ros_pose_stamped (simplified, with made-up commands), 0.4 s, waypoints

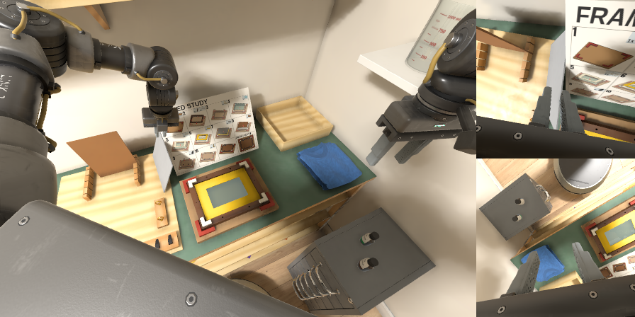R 450 -170 462, 0 0 -100, -42 91 0, 50. L 521 478 243, 3 36 -93, 63 -73 -26, 14. Base. Head 20 52. Camera 120 26 769, 58 21 -79, 34 -94 0
right_pose: {position: {x: 0.4497, y: -0.1703, z: 0.4616}, orientation: {x: 0.214, y: -0.977, z: 0.000, w: 0.002}}
right_gripper: {position: 0.0505}
left_pose: {position: {x: 0.5206, y: 0.4784, z: 0.2426}, orientation: {x: -0.928, y: -0.325, z: -0.075, w: 0.168}}
left_gripper: {position: 0.0143}
base: {forward: 0.0000, left: 0.0000, turn_left: 0.000}
head: {pan: 0.348, tilt: 0.907}

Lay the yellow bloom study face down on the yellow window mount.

right_pose: {position: {x: 0.4500, y: -0.1700, z: 0.4615}, orientation: {x: 0.214, y: -0.977, z: 0.000, w: 0.002}}
left_pose: {position: {x: 0.5237, y: 0.4875, z: 0.1906}, orientation: {x: -0.922, y: -0.335, z: -0.068, w: 0.182}}
head: {pan: 0.347, tilt: 0.907}
